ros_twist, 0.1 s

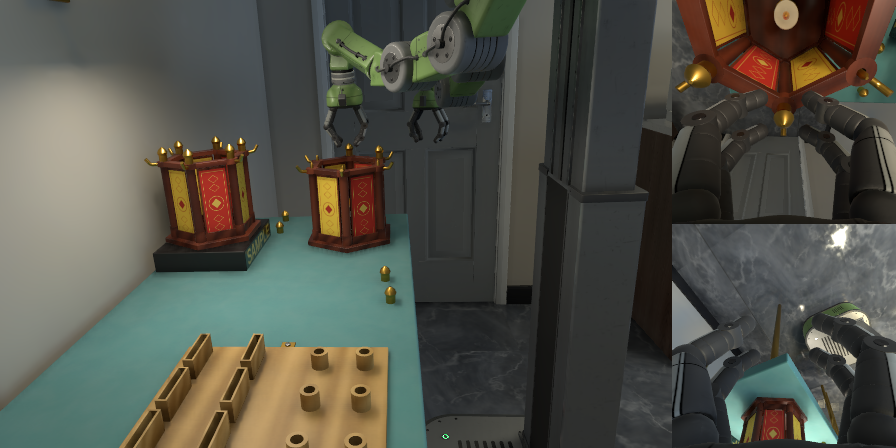R 152 -616 191, 0 0 -100, -90 43 0, 51, tips 18 -33 147, 18 33 147, -18 32 146, -18 -32 146. L 384 -317 242, -1 -12 -99, 100 -1 -1, 30, tips 18 23 146, 18 -23 147, -18 -23 146, -18 23 146. Base. Camera 264 1043 455, 12 -94 -31, -99 -10 -6

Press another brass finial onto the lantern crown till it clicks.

right_twist: {linear: {x: 0.000, y: 0.000, z: 0.000}, angular: {x: 0.00, y: 0.00, z: 0.00}}
right_gripper: {position: 0.051}
right_thumb: {thumb_x: 0.000, thumb_y: 0.000, thumb_z: 0.000}
right_index: {index_x: 0.000, index_y: 0.000, index_z: 0.000}
right_middle: {middle_x: 0.000, middle_y: 0.000, middle_z: 0.000}
right_ring: {ring_x: 0.000, ring_y: 0.000, ring_z: 0.000}
left_twist: {linear: {x: 0.000, y: 0.000, z: 0.000}, angular: {x: 0.00, y: 0.00, z: 0.00}}
left_gripper: {position: 0.022}
left_thumb: {thumb_x: 0.000, thumb_y: -0.030, thumb_z: 0.000}
left_index: {index_x: 0.000, index_y: 0.020, index_z: 0.000}
left_middle: {middle_x: 0.000, middle_y: 0.020, middle_z: 0.000}
left_ring: {ring_x: 0.000, ring_y: -0.020, ring_z: 0.000}
cmd_vel: {linear: {x: 0.000, y: 0.000}, angular: {z: 0.00}}
